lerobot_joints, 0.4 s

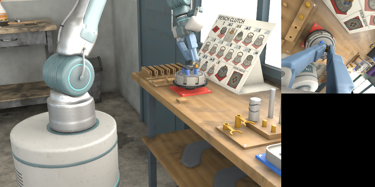R joints -15 24 97 -24 64 -164, 570 55 120, 5 -36 -93, 18 -91 36, 9. Torso joints 84. Base. Camera -291 -1059 437, 46 83 -31, 87 -49 -3
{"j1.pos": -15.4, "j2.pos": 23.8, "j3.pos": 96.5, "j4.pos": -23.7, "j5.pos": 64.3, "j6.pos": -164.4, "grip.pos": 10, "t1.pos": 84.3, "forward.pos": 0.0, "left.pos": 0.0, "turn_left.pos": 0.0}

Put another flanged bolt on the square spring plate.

{"j1.pos": -16.1, "j2.pos": 23.3, "j3.pos": 99.0, "j4.pos": -26.8, "j5.pos": 61.1, "j6.pos": -162.0, "grip.pos": 0, "t1.pos": 84.3, "forward.pos": 0.0, "left.pos": 0.0, "turn_left.pos": 0.0}
